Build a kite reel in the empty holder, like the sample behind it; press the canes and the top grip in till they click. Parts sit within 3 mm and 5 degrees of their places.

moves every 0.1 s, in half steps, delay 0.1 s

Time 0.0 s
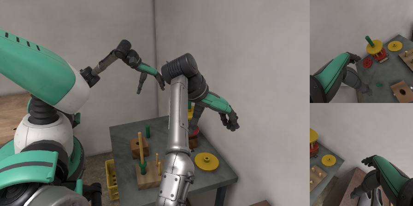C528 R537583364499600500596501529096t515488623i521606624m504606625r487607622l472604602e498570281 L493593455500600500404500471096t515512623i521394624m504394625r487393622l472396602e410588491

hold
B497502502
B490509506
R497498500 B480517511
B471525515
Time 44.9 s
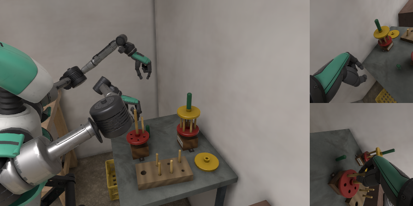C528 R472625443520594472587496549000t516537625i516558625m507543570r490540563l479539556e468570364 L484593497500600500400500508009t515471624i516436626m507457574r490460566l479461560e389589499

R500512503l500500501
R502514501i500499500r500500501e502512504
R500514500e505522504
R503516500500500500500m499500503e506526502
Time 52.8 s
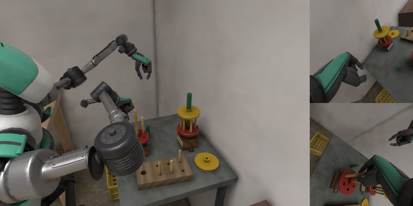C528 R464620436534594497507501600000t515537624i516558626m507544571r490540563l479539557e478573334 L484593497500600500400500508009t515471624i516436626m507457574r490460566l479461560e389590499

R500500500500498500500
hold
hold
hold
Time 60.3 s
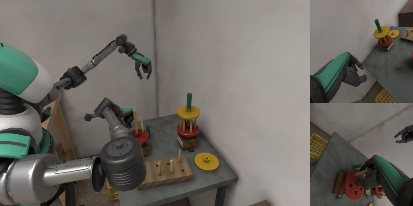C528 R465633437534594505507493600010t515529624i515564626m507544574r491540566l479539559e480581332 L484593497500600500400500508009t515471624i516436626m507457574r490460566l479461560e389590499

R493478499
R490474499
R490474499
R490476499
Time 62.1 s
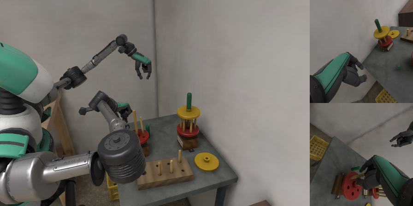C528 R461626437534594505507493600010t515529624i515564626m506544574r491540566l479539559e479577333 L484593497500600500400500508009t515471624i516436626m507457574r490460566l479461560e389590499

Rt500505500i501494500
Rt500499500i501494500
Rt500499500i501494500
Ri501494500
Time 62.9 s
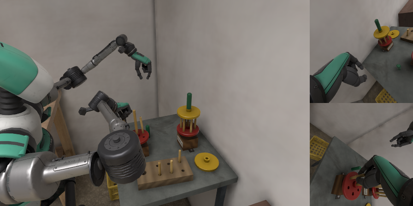C528 R461626437534594505507493600001t515532625i516554626m506543574r491540565l478539559e479577333 L484593497500600500400500508009t515471624i516436626m507457574r490460566l479461560e389590499

Rt501505499r499500498
R500500500t501504499l501500499
hold
hold
R504500501497500500500
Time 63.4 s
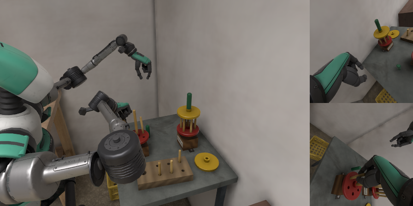C528 R461626437534594505507493600000t515533625i516555626m506543571r490540563l479539557e479577333 L484593497500600500400500508009t515471624i516436626m507457574r490460566l479461560e389590499

R509498502496500502500
R513498503493500505500
R514498505493500505500
R514500505493500505500
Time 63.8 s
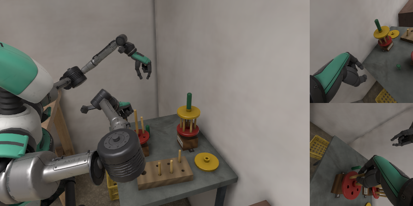C528 R463626437532595501507497600000t515533625i516554626m506543571r490540563l479539557e479577334 L484593497500600500400500508009t515471624i516436626m507457574r490460566l479461560e389590499

R513502503493500505500
R509506502
R506508500
R504510498
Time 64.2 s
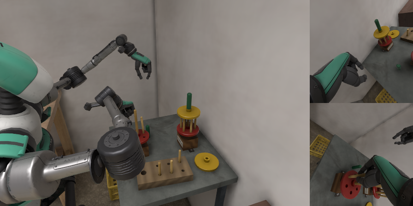C528 R465626438530595498507500600001t515533625i516554626m506543570r490540563l479539557e479576335 L484593497500600500400500508009t515471624i516436626m507457574r490460566l479461560e389590499

hold
hold
hold
R502510501t500504499
R503514503
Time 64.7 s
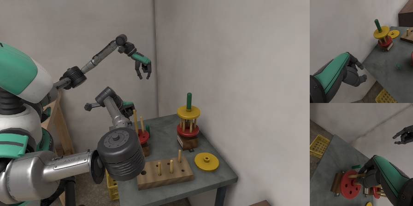C528 R465626438530595498507500600001t515533625i516554626m506543569r490540563l479539557e479577335 L484593497500600500400500508009t515471624i516436626m507457574r490460566l479461560e389590499

R505518504t499503499
R503520503i500498499r500500501
R502520501l500500501
Rm500500504
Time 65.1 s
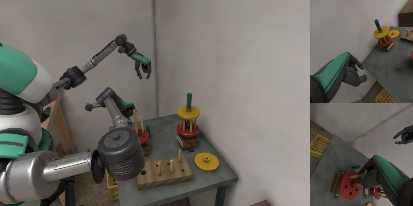C528 R465627439530595499507499600002t514531625i516553625m506544567r490540563l479539557e479577336 L484593497500600500400500508009t515471624i516436626m507457574r490460566l479461560e389590499

Rt501505499m500500505
R504516498
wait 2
R506516500
R507520501
R507522501
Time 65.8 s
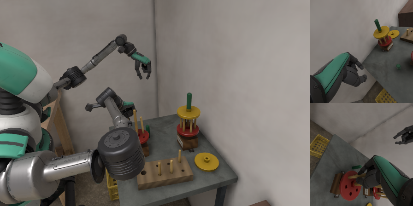C528 R465627439530595499507499600002t514531625i516553625m506544567r490540564l478539558e479577336 L483593497500600500400500508009t515471624i516436626m507457574r490460566l479461560e389590499

R506524500
hold
hold
R504512498t500504499m500500503
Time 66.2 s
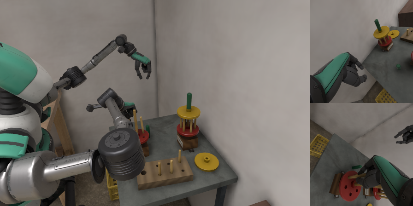C528 R466628439530595498506500600002t515531625i516553625m506544567r490540564l478539558e479578336 L483593497500600500400500508009t515471624i516436626m507457574r490460566l479461560e389590499

R504506498t500501500m500500502
R504498498t500499500i500501500m500500501
R501490498t500499500i500502500
R498476496t500498500i500502500
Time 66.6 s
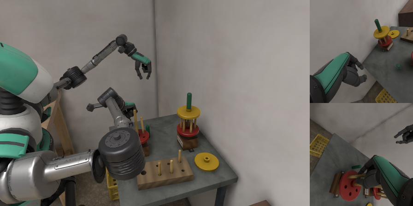C528 R467627439530595498507500600004t515529625i516553625m506544568r490540564l478539558e479577336 L484593497500600500400500508009t515471624i516436626m507457574r490460566l479461560e389590499

R495460496t500497500i499503500
R493444496t500495500i498509500m500500502r500500501
R491436498500502500500t501498499i499509500l500500501
R496444499500504503500t500502499i499507500m500500502r500500502
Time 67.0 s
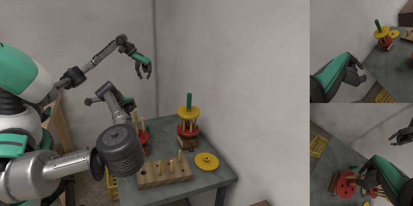C528 R466619439530595498507500600011t514526625i516559625m506544569r490540564l478539558e479574335 L484593497500600500400500508009t515471624i516436626m507457574r490460566l479461560e389590499

R500454500500506503500m500500502l500500501
R508460497500512506500t500503500m500500502l501500501
R514460493500516506500i500501500m500500502
R520466489500518506500m500500502
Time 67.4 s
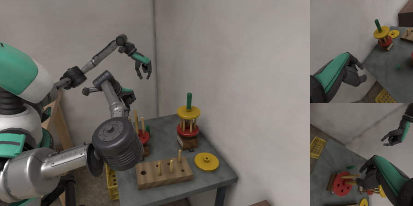C528 R466610438527596497513500599010t515529624i515563625m506544572r490540566l479539559e478570335 L484593497500600500400500508009t515471624i516436626m507457574r490460566l479461560e389590499

R523470486502516504500 L500500497501500498500
R527474481502516504500m500500502 L506506487503500500500
R533476478502516504500e497486479 L512514471506500500500
R543474469500520506500 L523526446508500499500
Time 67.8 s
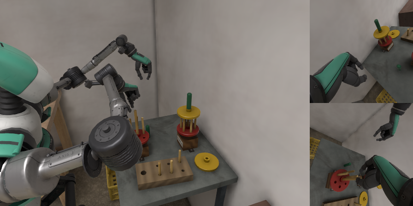C528 R472603434523597494526499597010t515529624i515564625m506544574r490540566l479539559e477567332 L485594494500600502400500508009t515471624i516436626m507457574r490460566l479461560e389590499

R555472458502522507500 L532536424511498499500
R571472446502524507500 L538542408511498499500
R583474435503528508500 L542544404511498499500
R590478430503528508500 L543544402510500498500
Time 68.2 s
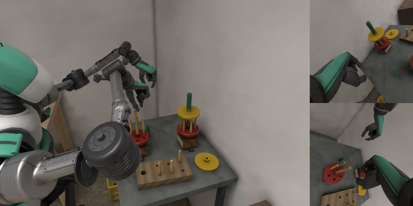C528 R485598424517598493542500591010t515529624i515564625m506544574r490540566l479539559e477567322 L492602478501600510400500507009t515471624i516436626m507457574r490460566l479461560e395593496

R589482429503528508500 L543544402508500499500e546508474
R589486429505526507500 L540544402508500499500e549506471
R590488427505526507500 L539542404508498499500
R590492427505528507500 L540546402508498499500
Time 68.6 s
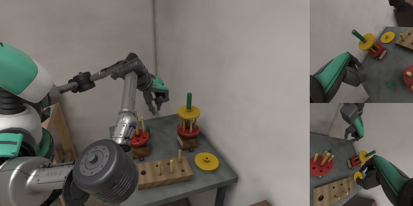C528 R503595410510599493558500581010t515529624i515564625m506544574r490540566l479539559e476569311 L500611458501599516400500507009t515471624i516436626m507457574r490460566l479461560e405595490

R589492429505528507500 L542544404507498498500
R582496433506528505500 L542546404507500498500
R571498440505526504500 L540544405508500499500
R555498452505522504500 L540546405508500499500e558502436
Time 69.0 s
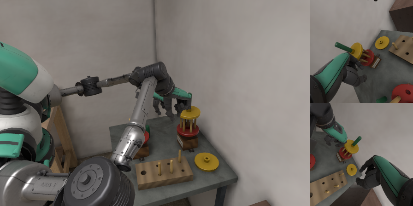C528 R520594396504600496573500569010t515529624i515564625m506544574r490540566l479539559e474572304 L508621439501598521400500506009t515471624i516436626m507457574r490460566l479461560e417598479

R542498465503518503500 L542544404508498499500
R532500472503514503500e497496492 L542546404508498499500
R527500478503514503500 L539546404510498498500
R523500480504512501500 L536544410510498498500
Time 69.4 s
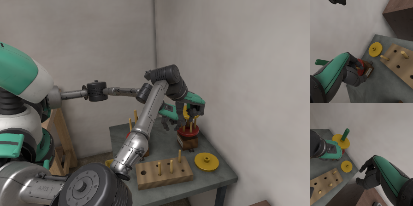C528 R526594390502600498579500561010t515529624i515564625m506544574r490540566l479539559e474572303 L516629422501596526400500505009t515471624i516436626m507457574r490460566l479461560e426598468

R519498482503512500500 L534540418513500498500
R516500485502510501500 L527532439510500498500
R513500488502508501500 L517522459507500498500e514488457
R507500492 L507510482
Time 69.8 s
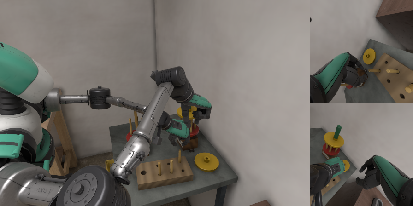C528 R530594387500600500584500555010t515529624i515564625m506544574r490540566l479539559e473572301 L522636407502594533400500504009t515471624i516436626m507457574r490460566l479461560e433599451

R503498497
hold
hold
hold
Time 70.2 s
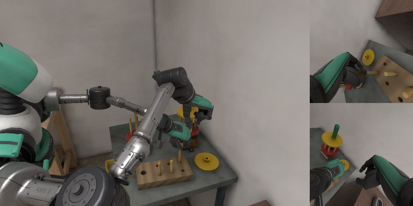C528 R531594386500600500584500554010t515529624i515564625m506544574r490540566l479539559e473572301 L522637406502594534400500504009t515471624i516436626m507457574r490460566l479461560e434597449

Rt500499501i500502501
Rt500490501i500513502m499500511
Rt500476502i501526502m499511532
Rt500466499i504533499m498541546
Rt500469497i507527497m500554537
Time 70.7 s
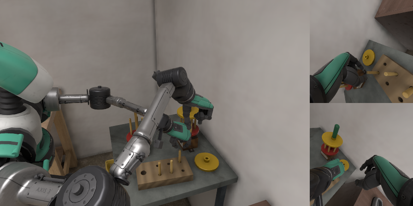C528 R531594386501600500584500554039t515513627i516585628m505548599r490540566l479539559e473572301 L522637406502594534400501505009t515471624i516436626m507457574r490460566l479461560e434597449

Rm501546516
Ri504506498m502527502
hold
hold
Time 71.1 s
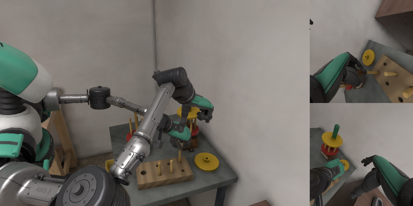C528 R531594386501600500584500554096t515489623i523605625m506602626r490540566l479539559e473572301 L522637406502594534400500505009t515471624i516436626m507457574r490460566l479461560e434597449

hold
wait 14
Rt500509502i500491502m500495500 L498512499e502494501
Rt500514502i500485502m500490500 L498526499502500501500e502492501
Rt500515501i500485501m500488500 L498538499
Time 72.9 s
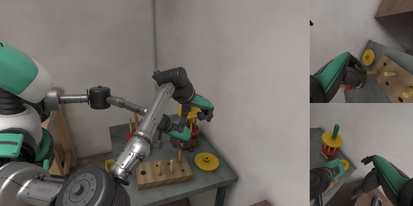C528 R531594386501600500584500554096t515490624i523603625m506605625r490540566l479539559e473572301 L522638406502594534400500505009t515471624i516436626m507457574r490460566l479461560e434597449

Rt500510500i500490500m500488500 L498544499t500497500i500504500
Rt500509499i500491499m500488500 L500542500t500495500i500506500
Rt500510500i500490500m500488500 L499532502t500495500i500506500
Rt500512500i500489500m500488500 L500518500t500495500i501506500
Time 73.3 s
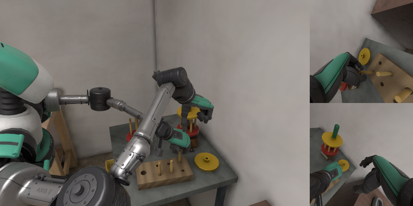C528 R531594386501600500584500554063t515508624i523584625m506587625r490540566l479539559e473572301 L522647406501594535400500504004t515467624i516441626m507457574r490460566l479461560e434600449

Rt500510500i500495500m500489500 Lt500496500i501506500
Rt500502500i500495500m500495500 Lt500499500i501504500
Rt500502500m500496500 Lt500497499i500504498m500500499r500500499l500500499
Rm500499500r500500499 Lm500500498r500500498l500499498
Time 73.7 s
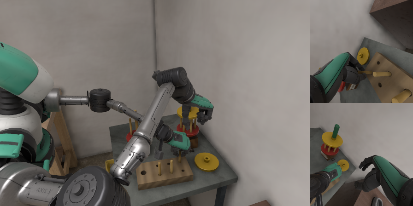C528 R531594386501600500584500554043t515518625i523576625m506576625r490540566l479539559e473572301 L522648406501594535400500505000t515466625i516444627m507457574r490460566l479461560e434600449

Rt500501500m500499500r500500501 Lm500500497
Rt500501500 Lt501497499r500500498l501499498
hold
hold
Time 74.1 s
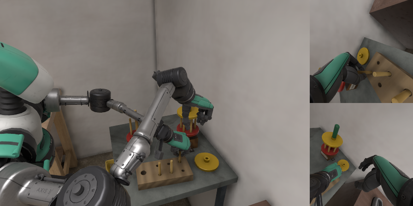C528 R531594386501600500584500554041t515518625i523574626m506575625r490540566l479539559e473572301 L522649406501594535400500505000t515465624i516444626m507457571r490460563l479460557e434600449

L497482500
L497464500e502478504
Rr500500499 L497444500
L492436503500496500500
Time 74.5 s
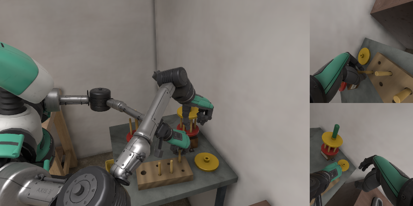C528 R531594386501600500584500554041t515519625i523574626m506575625r490540567l479539559e473572301 L522645406501594535400500505000t515465624i516444626m507457571r490460563l479460557e434599449

L467434516500486500500
L441438531500478500500
L421444545500476500500
L410448549500476500500e473480567
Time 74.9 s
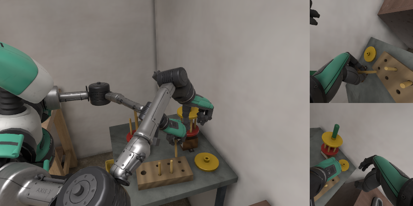C528 R531594386500600500584500554041t515519625i523574626m506575625r490540566l479539559e473572301 L514631410499594535400500494000t515465624i516444626m507457571r490460563l479460557e432593457

L404454552499478502500e468480567
L404458552500478503500
L411466547500478503500e467484553
L421474542502478501500e469470547
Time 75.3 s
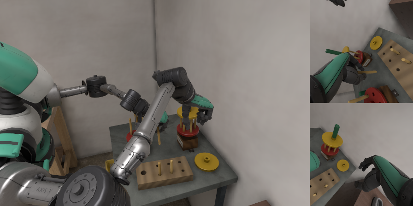C528 R531594386501600500584500554041t515519625i523574626m506575625r490540566l479539559e473572301 L498623419494594533402501481000t515465624i516444626m507457571r490460563l479460557e426590468

L440482532502480501500e475460534
L459490523500484503500e483460520
L475496513500488503500e489470509
L482500508500490503500e493480505
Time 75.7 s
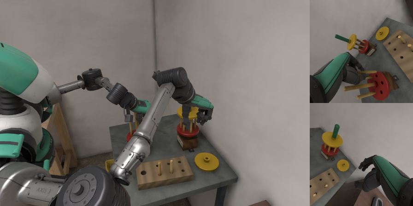C528 R531594386500600500584500554041t515519625i523574626m506575625r490540566l479539559e473572301 L485619426490594533405501469000t515465624i516444626m507457571r490460563l479460557e421584475

Le497492503
hold
hold
L500498500
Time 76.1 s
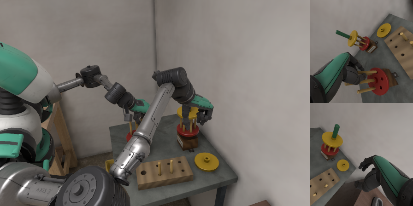C528 R531594386500600500584500554041t515519625i523574626m506575625r490540566l479539559e473572301 L482620427488594532406500465000t515465624i516444626m507457571r490460563l479460557e420581476

hold
L497504503
L496514507e493496508
L498518509e492488506
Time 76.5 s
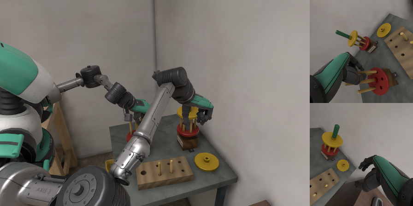C528 R531594386501600500584500554041t515519625i523574626m506575625r490540566l479539559e473572301 L482620427488594532406500465000t515465624i516444626m507457571r490460563l479460557e420581476

L498514509e492486506
L499508507e495488503
L500508506
L502508504
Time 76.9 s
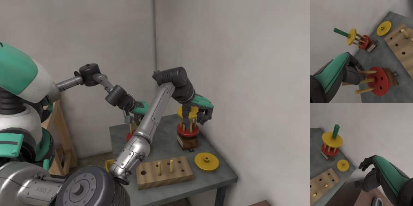C528 R531594386501600500584500554041t515519625i523574626m506575625r490540566l479539559e473572301 L482623429487594532407500465000t515465624i516444626m507457571r490460563l479460557e419579478

L500508503
L501508498498498499500
L507508495
L508508494498500499500
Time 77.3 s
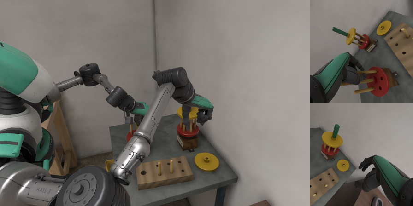C528 R531594386501600500584500554041t515519625i523574626m506575625r490540566l479539559e473572301 L482624429488594532407500464000t515466624i516444626m507457571r490460563l479460557e419580478

hold
hold
hold
L502506501i500502500
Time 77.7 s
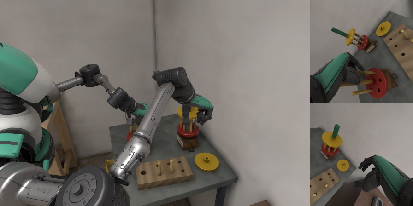C528 R531594386501600500584500554041t515519625i523574626m506575625r490540566l479539559e473572301 L483625429488594531407500464000t515466624i516444625m507457570r490460563l479460557e419580477

L502512501t501497499i500501500
L503514500
L502518501t501497499
L503518503
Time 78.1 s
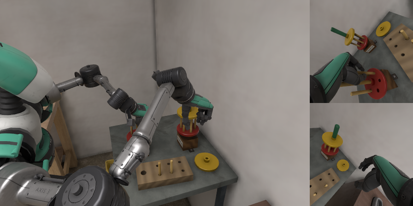C528 R531594386501600500584500554041t515519625i523574626m506575625r490540566l479539559e473572301 L484626428488594531407500464002t515467624i516445626m507456569r490460563l479460557e419581477

L502520504499500502500t500497499m500500503r500500501l500501501
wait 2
L499516504
hold
Lm500500505
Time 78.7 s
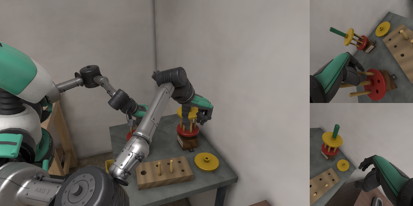C528 R531594386501600500584500554041t515519625i523574626m506575625r490540566l479539559e473572301 L484627428488594531407500464003t515468624i516445625m507456567r490460564l479461558e420581477

L501518508
L502522515
L504522517
L502520513
hold
